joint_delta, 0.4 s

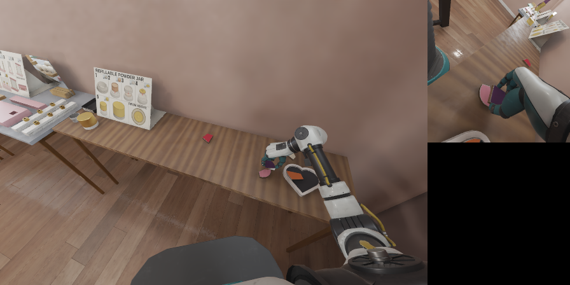R joints 15 38 94 71 -90 -60, 441 -344 73, 0 -1 -100, 38 92 -1, 26, tips 15 18 124, 15 74 126, 6 43 67, -10 41 60, -21 40 54. Torso joints 391. Base. Camera 76 -19 691, 66 -11 -75, -17 -99 0

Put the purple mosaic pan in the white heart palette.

R431660440625593447486t500507499i500493499m500500500r500500500l500500500 B500500500
